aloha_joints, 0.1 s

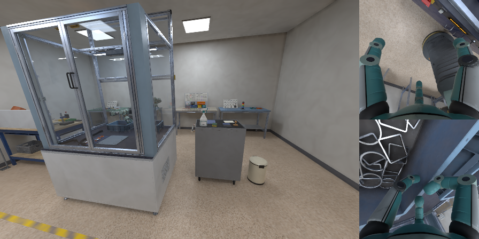R joints 68 94 -60 115 -106 82 151, 409 -462 104, 41 21 -89, 79 40 46, 13, tips 0 -6 149, 16 9 109, -16 10 108. L joints 120 25 -94 89 -106 123 -68, 477 106 259, 0 0 -100, 0 -100 0, 142, tips 0 82 147, 71 -41 147, -71 -41 147. Torso joints 261. Base. Camera 2404 -1528 710, -60 76 -26, 79 62 -3
[2.096, 0.438, -1.641, 1.549, -1.843, 2.150, -1.182, 1.00, 0.000, 0.082, 0.147, 0.071, -0.041, 0.147, -0.071, -0.041, 0.147, 1.189, 1.644, -1.049, 2.010, -1.851, 1.431, 2.638, 0.09, 0.000, -0.006, 0.149, 0.016, 0.009, 0.109, -0.016, 0.010, 0.108, 0.261, 0.000, 0.000, 0.000]

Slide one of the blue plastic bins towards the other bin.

[2.093, 0.436, -1.644, 1.541, -1.844, 2.150, -1.190, 1.00, 0.000, 0.082, 0.147, 0.071, -0.041, 0.147, -0.071, -0.041, 0.147, 1.191, 1.569, -1.037, 1.983, -1.899, 1.447, 2.664, 0.06, 0.000, 0.001, 0.146, 0.016, 0.009, 0.109, -0.016, 0.010, 0.108, 0.261, 0.000, 0.000, 0.000]
